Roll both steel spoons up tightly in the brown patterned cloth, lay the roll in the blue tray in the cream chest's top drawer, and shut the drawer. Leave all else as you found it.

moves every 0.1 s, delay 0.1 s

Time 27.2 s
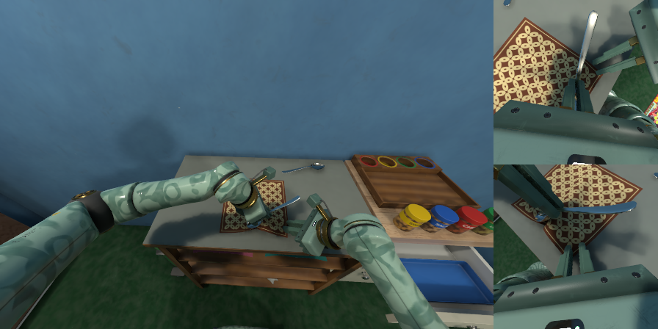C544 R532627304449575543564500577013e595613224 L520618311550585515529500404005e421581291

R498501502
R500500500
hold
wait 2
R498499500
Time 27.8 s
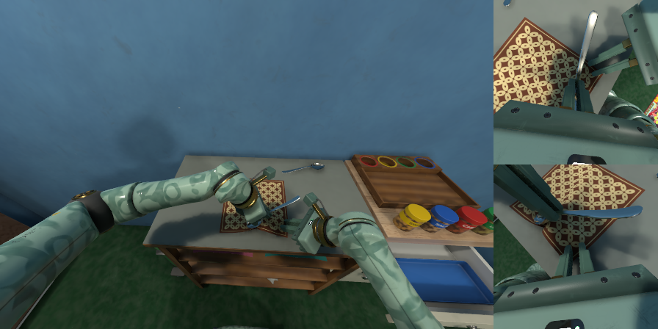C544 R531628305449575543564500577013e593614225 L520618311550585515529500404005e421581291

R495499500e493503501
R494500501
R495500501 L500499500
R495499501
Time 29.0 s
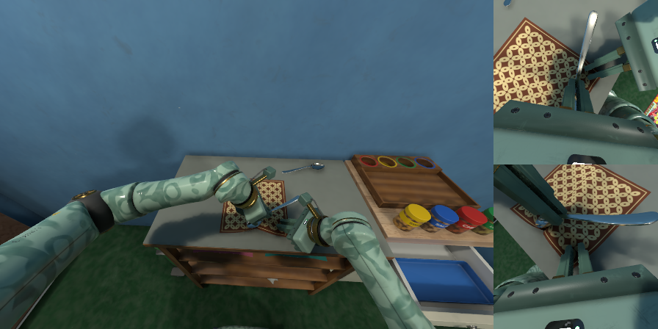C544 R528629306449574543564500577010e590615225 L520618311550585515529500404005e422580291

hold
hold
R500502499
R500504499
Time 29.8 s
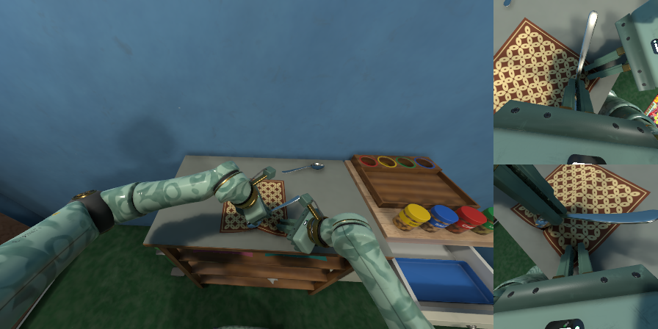C544 R528629306448573544564499577010e590615225 L520618312550585515529500404005e421581291

hold
L498498500
L496497500
L495497501
L495497501
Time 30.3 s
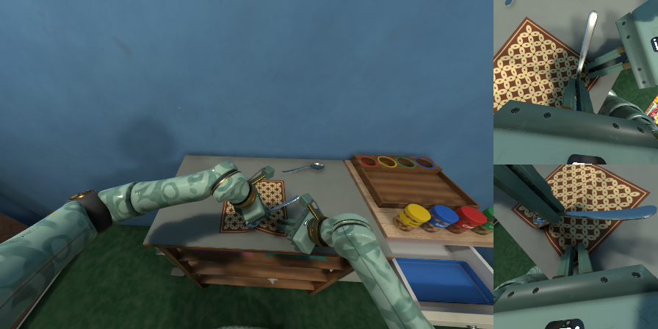C544 R528629306448573544564499577010e590615225 L519618312550585515529500404005e421580291

L494497501
L494498500
R500508499498500499503 L494498500
R500508499498500499503 L495497500
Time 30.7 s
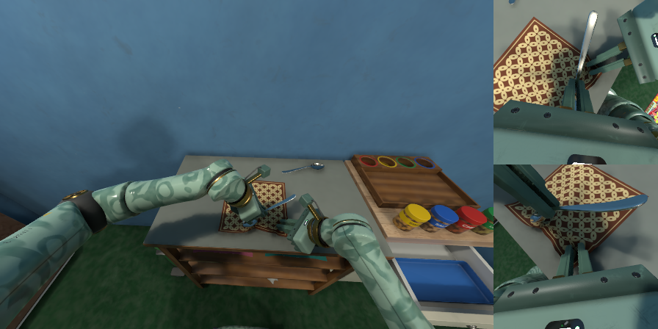C544 R528629306448573544564500577010e590615225 L516617312550585515529500404005e418580291

hold
hold
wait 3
R504497497499499499500 L499499504494486505500
R512486496500498498500 L497499507489472510500
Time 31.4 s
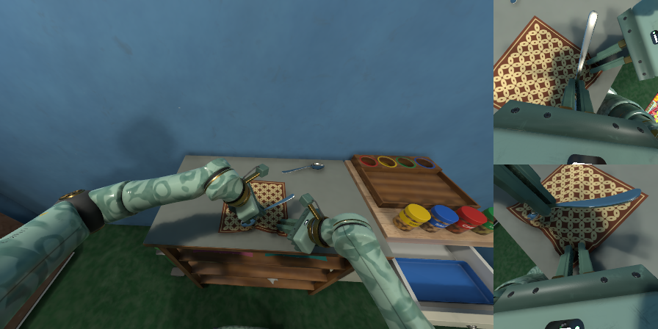C544 R528629306448573544564500576012e590615225 L515616312550585515529500404005e417579291

R526476497500494493500 L498498506487467513500e525476519
R537474499499488487503 L497498505487466513500e526468521
R536481514498486484500 L496498505487466513500e526468518
R531489531497486484508 L496498505487467512500e527476513
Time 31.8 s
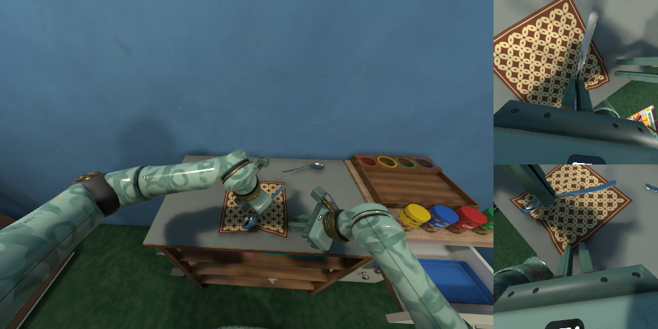C544 R538621305452578539556494582014e602609231 L514616315527595516569492428005e427570298

R526494543497486484500e506477554 L497497505487467512500
R522497550498486484506e495480553 L498498503487466511500
R519499552499487485500e488480550 L499499503491465508500e519492503
R519499553499487485506e483479548 L500501505495465504500
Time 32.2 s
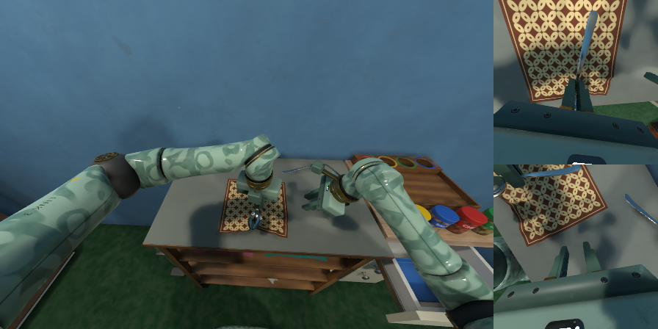C544 R550618323464590527534486593028e606599254 L512615317504600504596497473005e438563302

R520498553499487484500e479478546 L500503507498464502500e506500500
R519499553499487484506e475476544 L500505507499463501500e504501500
R519499553499487484500e471473541 L501505507500462500500e502502499
R519499552499487485505e468470539 L501505507501462500500e502502499
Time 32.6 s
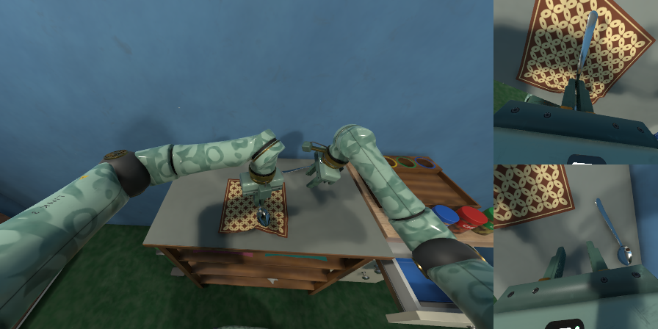C544 R558618346481596519511483598040e597589274 L512617320499600500596501528005e442562302

R517502547499488486500 L501505507501463500500e503502500
R515506541500489487500 L501505507500463500500e503502500
R509513525501493492500 L501505507500462500500e503502499
R503517510 L501505507500462500500e504501499
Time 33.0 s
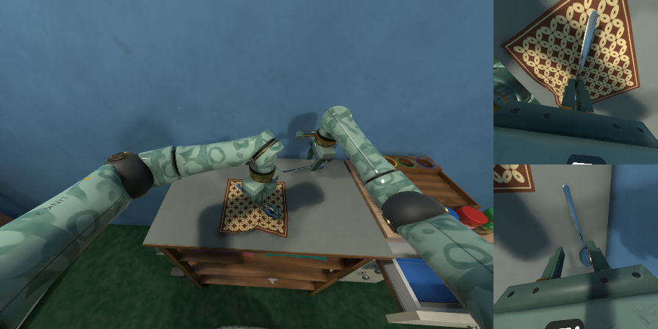C544 R566620367497599514489486598045e583574289 L513619323500600500566500576005e444563302

R501515502501500499500 L501505506500463500500e504503499
R500509500 L501504505500467500500e503501500
L500502504500479500500e502499501
L500500501500491500500
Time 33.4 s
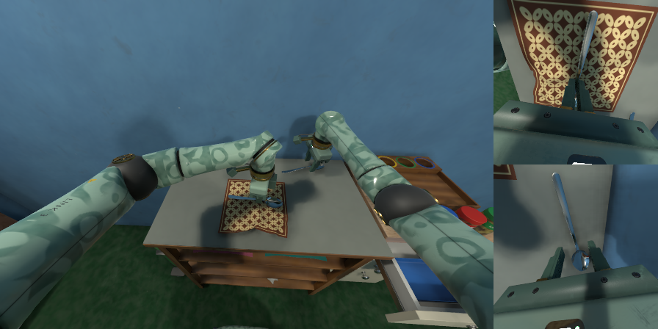C544 R566626369499599514486486598045e580573291 L513622326500600500516500599005e445564301

L500500499
hold
L500500500500500500500
hold
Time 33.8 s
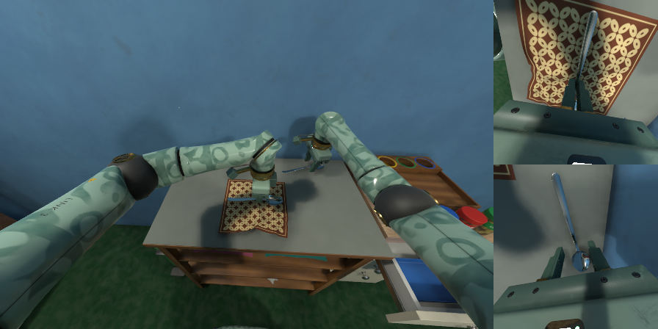C544 R566626369500599515486485598045e581574290 L513622327500600500508500600005e445564301

L500499499
hold
hold
R500499499
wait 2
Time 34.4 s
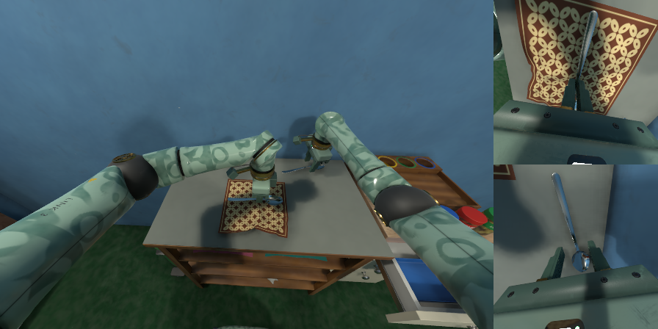C544 R566626369500599515486485598045e581574290 L513622326500600500508500600005e445564301

L501505497
L501510494
L501511495
L500508498
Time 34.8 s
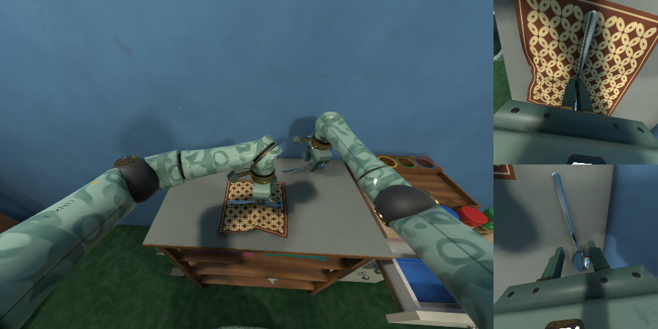C544 R566626369500599515486485598045e581574290 L514625325500600500508500600005e445565301

L500506499
L500504500
hold
hold
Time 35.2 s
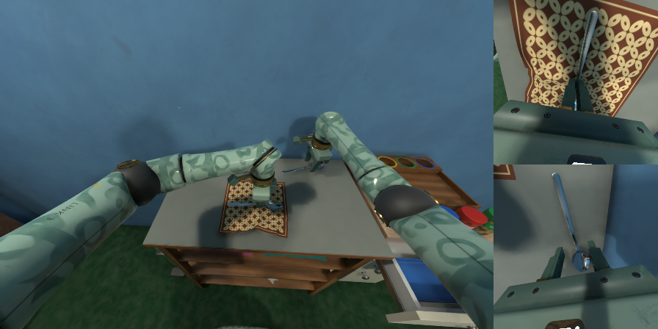C544 R566626369500599515486485598045e581574290 L514628325500600500508500600005e445567300

hold
hold
hold
L500498499
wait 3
L500500500500500500510
L500500499500500500508
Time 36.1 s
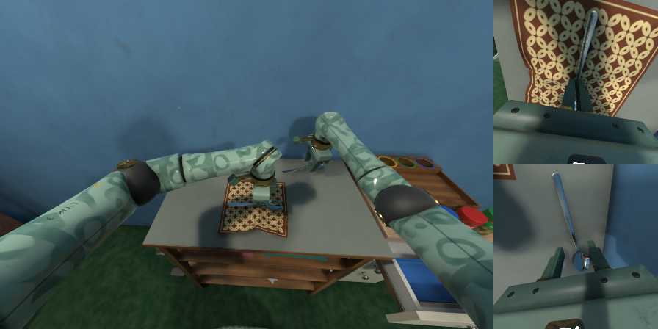C544 R566626369500599515486485598045e581574290 L514627325500600500508500600005e445567300

hold
hold
L498491500
L495476499
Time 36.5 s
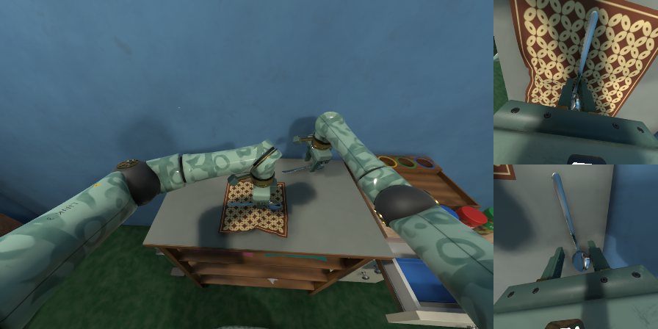C544 R566626369500599515486485598045e581574290 L514627325500600500508500600013e445567300

L482472496500500500505
L462481492
L446491489500500500507
L439495487
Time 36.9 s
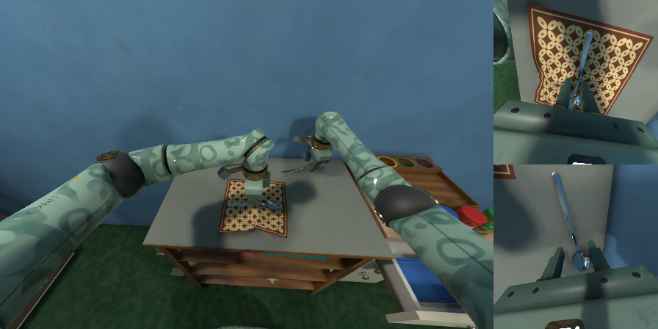C544 R566626369499599515486485598045e580574290 L505618323500600500508500600018e436562302

L438496487499500501505
L437496487499500501500
L438496487500500500506
L440497487
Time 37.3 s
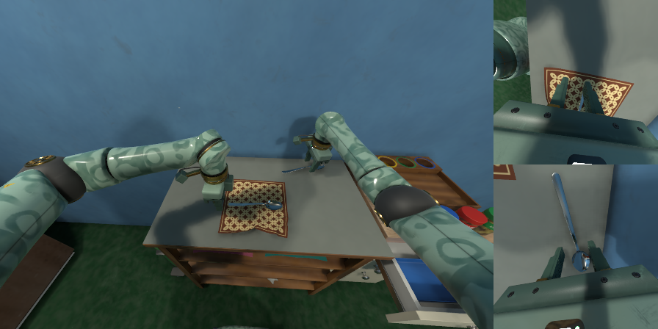C544 R566626369499599515486485598045e581574290 L479616318500600500508500600029e410561295

L453498489
L476498494
L492499498
hold
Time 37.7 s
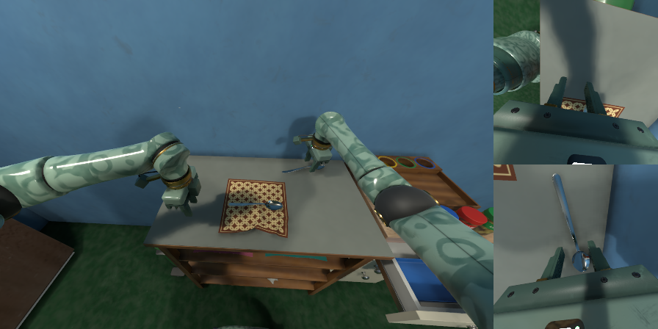C544 R567626369500599515486485598045e581574290 L460615314501600500508500600035e393558285

hold
hold
R500500500500499500485
R501503501500498499500
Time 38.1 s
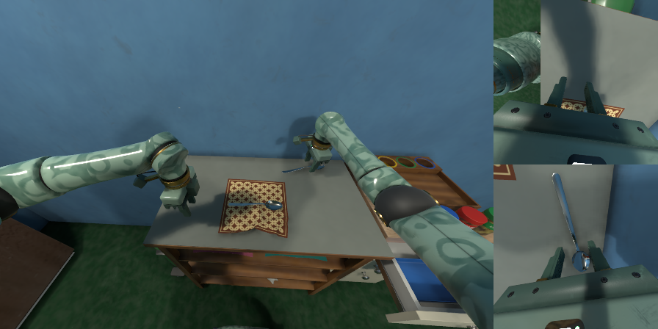C544 R566626369500599515486485598045e581574290 L459615314500600500508500600035e393558285

R501504501500497499500
R501504501
R501505500
R500505500
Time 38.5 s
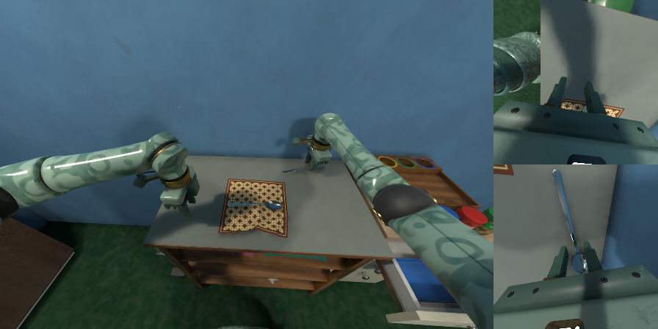C544 R567627370500599515483486597030e580573291 L459615314500600500508500600035e393558285

R500505499
R500505499
R500505500
R500505500
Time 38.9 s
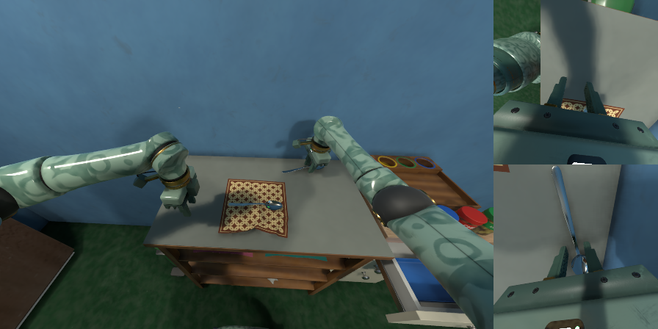C544 R567630370500599515483486597030e580574290 L459615314500600500508500600035e393558285

R500505500
R500499499
hold
hold
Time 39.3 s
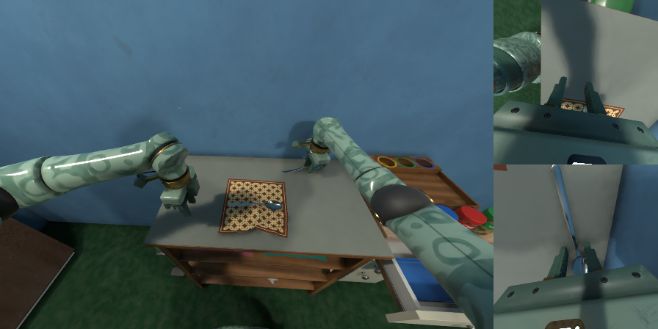C544 R567631370500599514483486597030e579574291 L459615314500600500508500600035e393558285

hold
hold
R500500500
R500499500
R500495499
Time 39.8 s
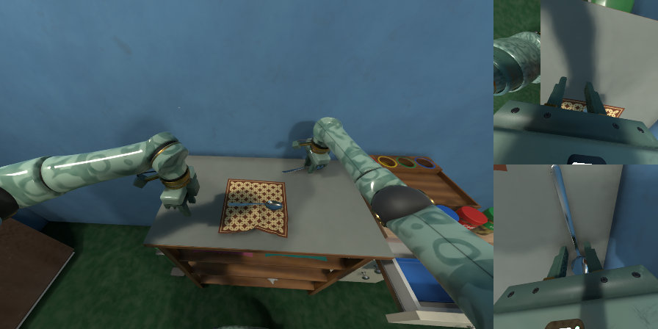C544 R567631370500599515483486597030e579574291 L459615314500600500508500600035e393558285

R500493499500500500492
R500495500
R500497500
hold
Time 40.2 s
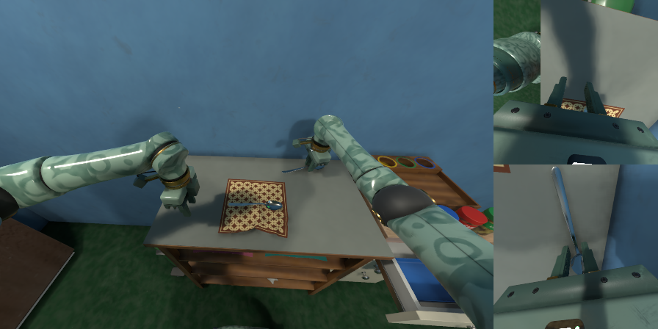C544 R567629370500599515483486598022e580574291 L459615314500600500508500600035e393558285

R500499499501500500478
hold
R500500500500500500500
hold
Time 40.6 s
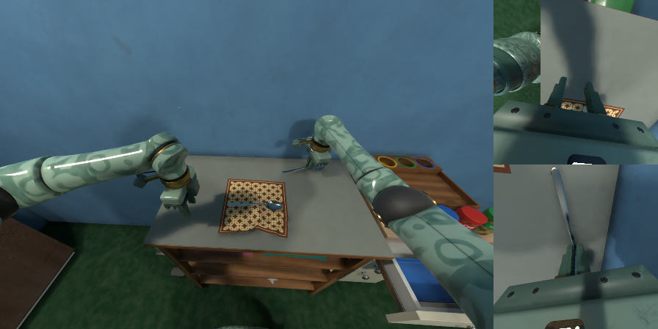C544 R567629370500599515483485597006e580574290 L459615314500600500508500600035e393558285

hold
hold
R497484497
R491470492500501500500
R475476482500503500500
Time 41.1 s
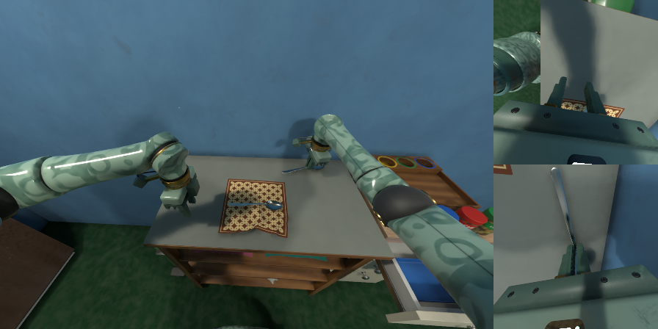C544 R567628370500599515483485597006e580574290 L459615314500600500508500600035e393558285

R460489473500506500500
R451497468500507500500
R448499466499507501500
R448499465499507501500
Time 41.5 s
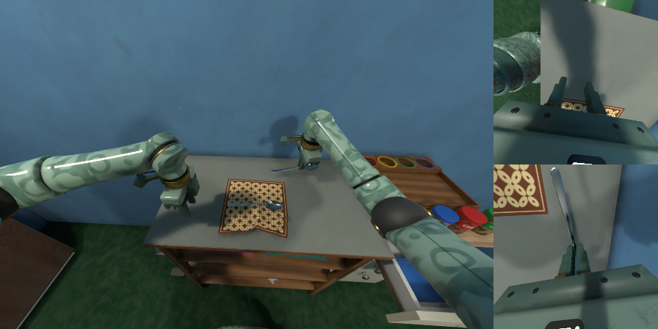C544 R554619361501599516489484598006e579581287 L459615314500600500508500600035e393558285

R448499465500507501500
R448500466500507501500
R450501467499507501500
R458504472499506500500
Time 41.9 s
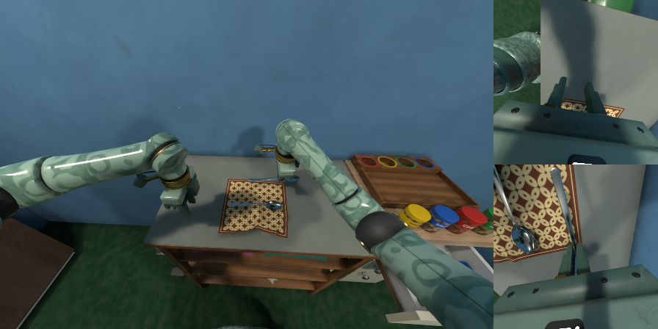C544 R529619344502599516501484599006e572588284 L459615314500600500508500600035e393558285

R468508479500504500500
R482507488500502501500
R493503494
hold
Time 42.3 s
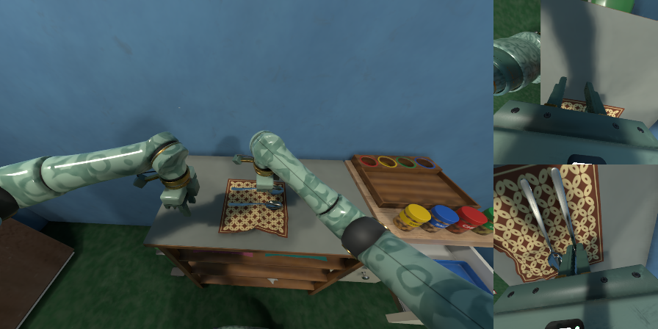C544 R516622335503599515507485599006e565591282 L459615314500600500508500600035e393558285

R499500499
R499500500500501500500
R500499500
hold
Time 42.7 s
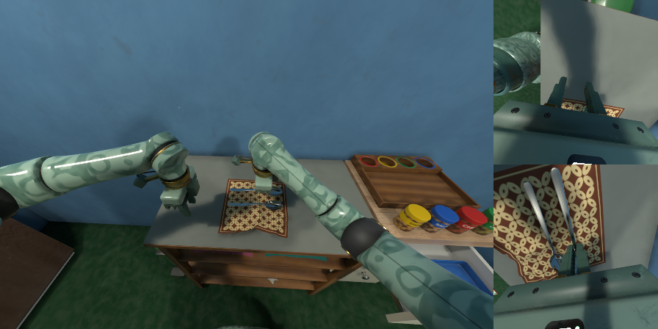C544 R515622335503599515508485599006e565591282 L459615314500600500508500600035e393558285

R500499498
R499500489500499500500
R498501481e512501498
R497502477500499500500e517498500
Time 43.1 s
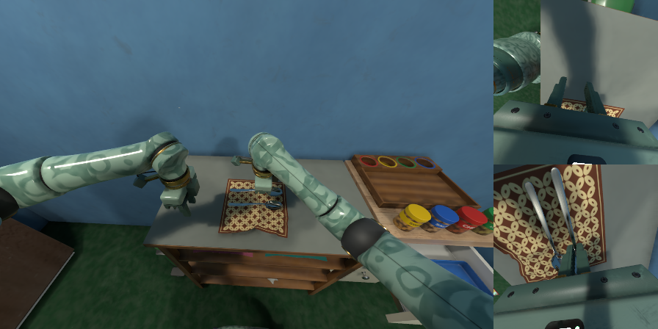C544 R515622333503599515507485599006e566591281 L459615314500600500508500600035e393558284

R498504477e517496501
R499507484e513498500
R499508492e507499500
R499506497
